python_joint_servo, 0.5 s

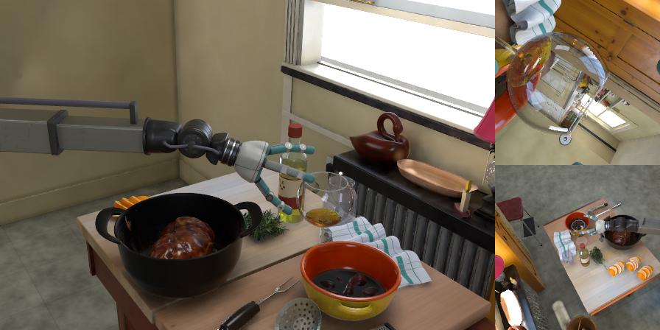R joints -5 170 170 -3 -20 3, 1058 93 242, 94 7 -33, 33 3 94, 142, tips 0 -82 147, 72 41 146, -71 41 146. Torso joints 687. Camera 1131 -999 780, -16 89 -42, 98 18 1
arm.servo_j([-0.096, 0.170, 0.170, -0.053, -0.342, 0.056])
arm.gripper.move(0.142)
arm.move_thumb(0.000, -0.082, 0.147)
arm.move_index(0.072, 0.041, 0.146)
arm.move_middle(-0.071, 0.041, 0.146)
torso.move(0.687)

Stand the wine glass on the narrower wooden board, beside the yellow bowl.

arm.servo_j([-0.136, 0.130, 0.130, -0.449, -0.137, 0.454])
